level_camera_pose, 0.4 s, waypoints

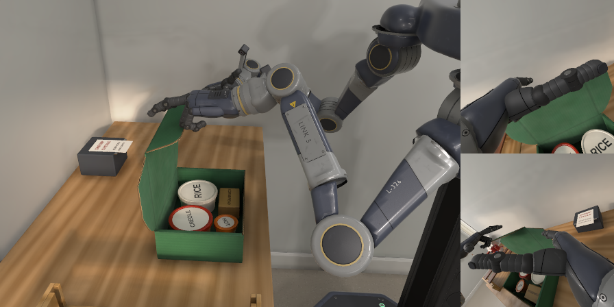R -27 381 953, 9 26 -96, -100 1 -9, 96, tips 105 -8 78, 24 129 111, 5 135 117, -9 33 68, -19 34 61. L -83 341 717, -46 87 18, 88 47 -5, 96, tips 123 -11 37, 24 -128 112, 4 -135 117, -9 -34 70, -19 -34 62. Base. Camera 608, 1 48 88, 100 -2 0
R493595488509526404400501491096t500500500i500500500m500500500r500500500l500500500 L479585429454587518588547495096t500500500i500500500m500500500r500500500l500500500 B500500500

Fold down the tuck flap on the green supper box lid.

R494595488509526404400500491096t510507485r500501499l500501499 L479594429440577520578562496096i500497497r497501493l500501500 B500501500
